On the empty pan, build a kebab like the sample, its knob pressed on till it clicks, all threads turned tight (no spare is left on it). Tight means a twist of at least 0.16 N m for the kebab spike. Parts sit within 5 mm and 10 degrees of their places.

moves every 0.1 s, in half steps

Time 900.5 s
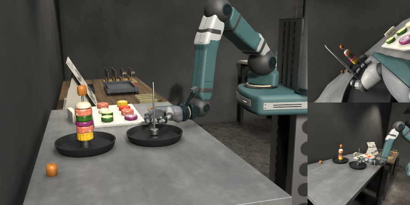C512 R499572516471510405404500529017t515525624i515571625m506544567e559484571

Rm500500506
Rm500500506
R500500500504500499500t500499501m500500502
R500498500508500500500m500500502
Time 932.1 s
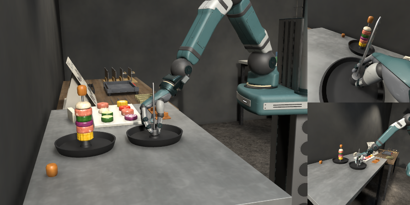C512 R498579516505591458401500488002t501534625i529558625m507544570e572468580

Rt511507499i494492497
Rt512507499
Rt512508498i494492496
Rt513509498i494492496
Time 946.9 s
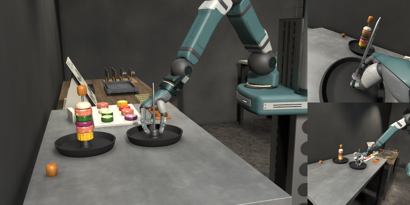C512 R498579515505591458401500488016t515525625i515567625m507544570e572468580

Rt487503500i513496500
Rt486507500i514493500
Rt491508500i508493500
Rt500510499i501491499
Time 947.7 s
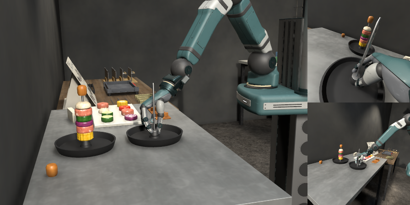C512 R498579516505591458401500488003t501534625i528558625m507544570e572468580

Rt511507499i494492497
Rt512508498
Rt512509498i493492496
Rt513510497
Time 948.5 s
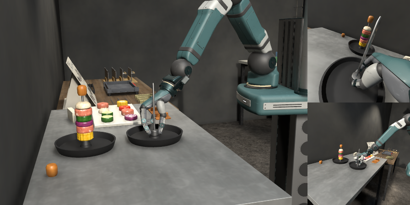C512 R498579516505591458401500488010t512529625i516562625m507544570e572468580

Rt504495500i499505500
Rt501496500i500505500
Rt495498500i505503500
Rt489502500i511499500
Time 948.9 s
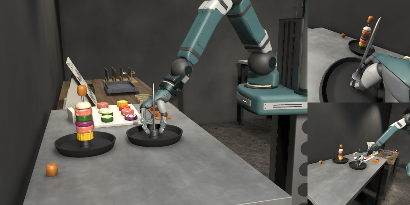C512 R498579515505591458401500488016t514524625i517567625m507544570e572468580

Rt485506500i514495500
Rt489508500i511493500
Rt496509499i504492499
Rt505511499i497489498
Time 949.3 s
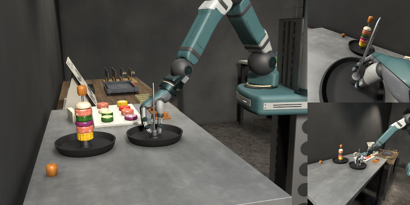C512 R498579515505591458401500488007t499531625i531561625m507544570e572468580

Rt509513499i493488497
Rt511508500
Ri495492497
Rt511507499i495492497
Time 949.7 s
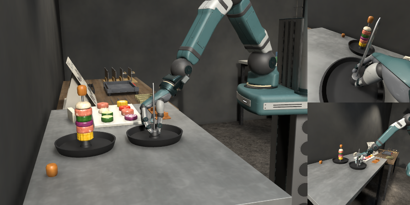C512 R498579516505591458401500488004t502533625i528558626m507544570e572468580

Rt511508498i494492496
Rt512509497i494492496
Rt513510497i494492496
Ri494491497
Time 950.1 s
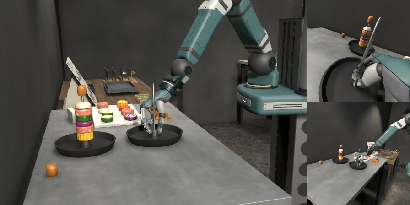C512 R498579516505591458401500488008t507530625i523561625m507544570e572468580

Rt512511497i495490497
hold
Rt504499500i497501500
Rt503497500i498504500
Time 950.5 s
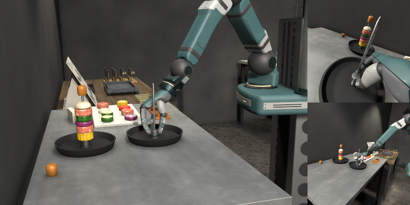C512 R498579516505591458401500488010t513528625i516563626m507544570e572468580

Rt502496500i499506500
R500500500t498497500i503504500
Rt491500500i509501500
Rt486504500i513496500
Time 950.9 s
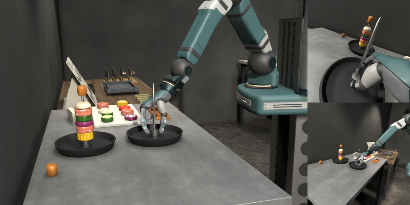C512 R498579515505591458401500488017t511524625i519568626m507544570e572468580

Rt486507500i513493500
Rt493508499i507492499
Rt502510499i500490498
Rt508513499i494488497
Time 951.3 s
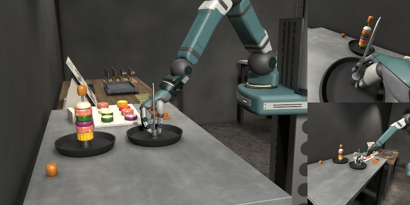C512 R498579515505591458401500488005t499532625i530559625m507544570e572468580

Rt510512499i493489497
Rt511508500i495492498
Rt511507499i495492497
Rt512507499i495492497
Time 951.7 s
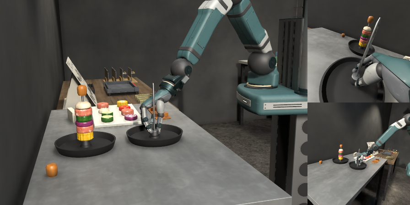C512 R498579516505591458401500488003t502533625i528559626m507544570e572468580

Rt512508498i494492496
Rt512509498i493492496
Rt513510497i494491496
Rt513511497i495491496
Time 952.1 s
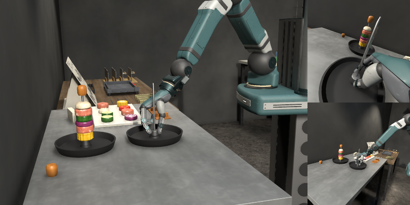C512 R498580516505591458401500488008t507530625i521562625m507544570e572469580

Ri496490497
Rt510512497
Rt505498500i498503500
Rt503495500i499506500
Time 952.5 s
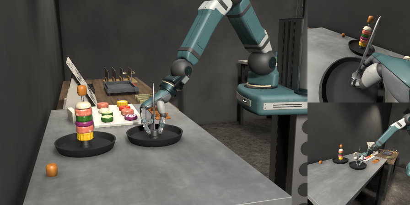C512 R498580516505591458401500488011t513528625i516563625m507544570e572468580

Rt500496500i501505500
Rt494498500i506503500
Rt488503500i512498500
Rt486507500i514494500
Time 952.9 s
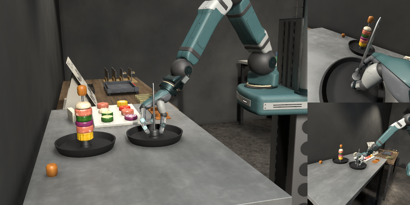C512 R498579515505591458401500488016t509524625i521567625m507544570e572468580

Rt490508500i510492500
Rt498509499i502491499
Rt506512499i496489498
Rt510513498i493488496
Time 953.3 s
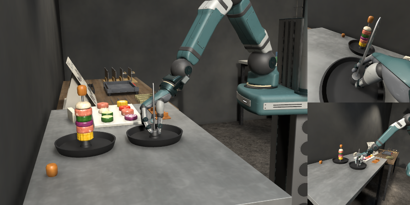C512 R498579516505591458401500488003t500533625i530558625m507544570e572468580

Rt511508499i495491497
Ri495492497
Rt511507499i494492497
Rt511508499i493492497
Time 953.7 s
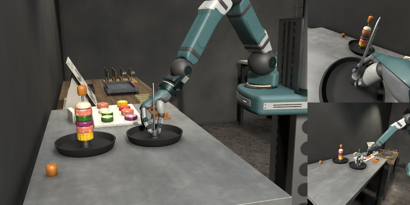C512 R498579516505591458401500488005t503532625i527559625m507544570e572468580

Rt512509498i493492496
Rt512510497i494492496
Rt512511497i495491496
Rt511512497i496490497
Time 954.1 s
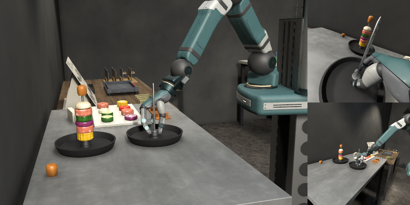C512 R498580516505591458401500488009t509529625i519562625m507544570e572469580

Rt510512497
Rt505499500i498502500
Rt503496500i499505500
Rt502496500i500506500
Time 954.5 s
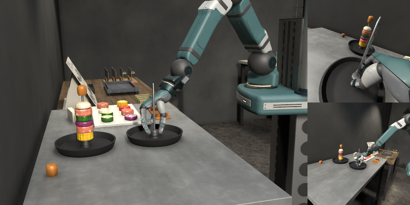C512 R498579515505591458401500488013t514526625i516564625m507544570e572468580

Rt497498499i504504500
Rt490501499i510500500
Rt485505500i513495500
Rt486507500i512493500
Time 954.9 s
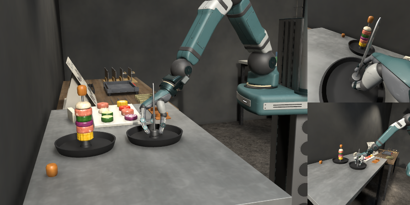C512 R498579515505591458401500488015t506526625i525566626m507544570e572468580

Rt494509500i505492499
Rt503511499i498490498
Rt510513499i494488497
Rt512509500i494491498
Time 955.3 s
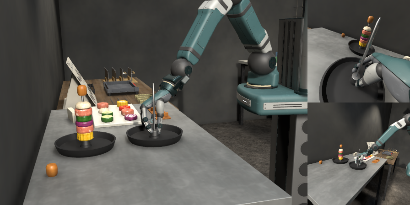C512 R498579516505591458401500488002t501534625i529558625m507544570e572468580

hold
Rt511507499i495492497
Rt511508498i494492496
Rt512508498i494492496
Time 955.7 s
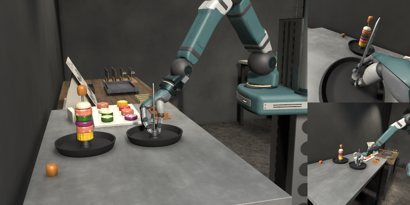C512 R498579516505591458401500488005t503532625i526559626m507544570e572468580

Rt513509497i494492496
Rt513510497i494491496
R502500499t513511497
Ri496490497
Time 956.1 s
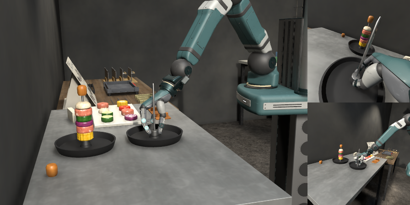C512 R498580516505591458401500488009t509529625i518562625m507544570e572469580

Rt506499500i497501500
Rt504497500i498504500
Rt503495500i499505500
Rt499497500i502504500
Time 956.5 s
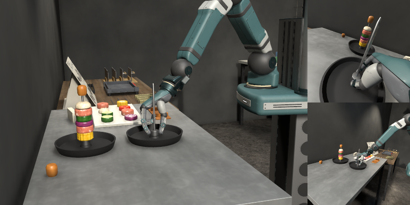C512 R498579515505591458401500488014t515526625i515566625m507544570e572468580

Rt493499500i508501500
Rt487504500i513496500
Rt486507500i514493500
Rt491508500i508492500
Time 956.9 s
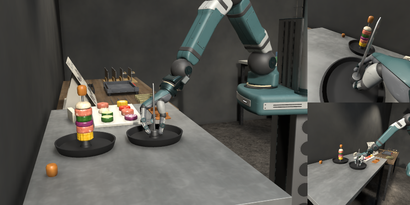C512 R498579515505591458401500488012t503527625i528564625m507544570e572468580

Rt500510499i501491499
Rt507512499i494489498
Rt510513498i493488496
Rt510508499i494492497
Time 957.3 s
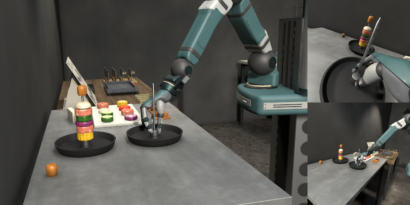C512 R499579515505591458401500488003t501533625i528558625m507544570e572468580

Rt511508499
Rt511508499i494492497
Rt511509498i494492496
Rt512509497i494492496
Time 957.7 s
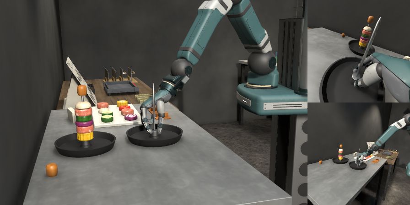C512 R498579515505591458401500488006t504531625i525560626m507544570e572468580

Rt512510497i494491496
Rt512511497i495491497
Rt511512497i496490497
hold
